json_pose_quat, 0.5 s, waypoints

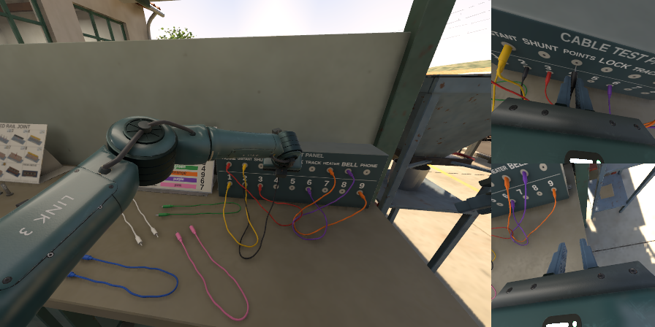R 448 -415 235, 59 0 -81, 0 -100 0, 26. L 676 -41 172, 71 0 -71, 0 -100 0, 10. Base. Camera 121 11 465, 90 11 -43, 12 -99 0
{"right": {"position": [0.448, -0.415, 0.235], "rotation": [0.001, 0.950, 0.001, 0.311], "gripper": 0.026}, "left": {"position": [0.676, -0.041, 0.172], "rotation": [0.001, -0.924, 0.001, -0.383], "gripper": 0.010}, "base": [0.000, 0.000, 0.000]}

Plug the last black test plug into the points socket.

{"left": {"position": [0.689, -0.042, 0.173], "rotation": [0.001, -0.924, 0.001, -0.384], "gripper": 0.000}}
